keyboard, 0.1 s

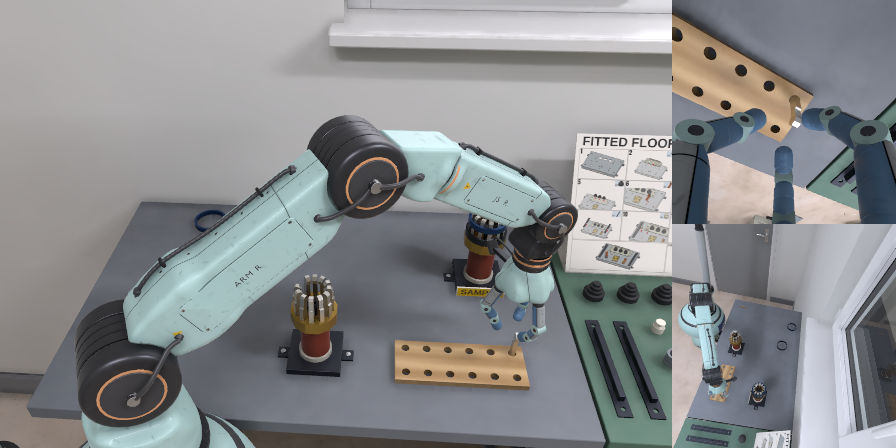R 311 798 723, -1 100 0, 100 1 -7, 37, tips 0 -26 146, 23 13 146, -23 13 146. Base. Camera 1755, 0 62 79, 100 1 0

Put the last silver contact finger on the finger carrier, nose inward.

> d1 f7 x1
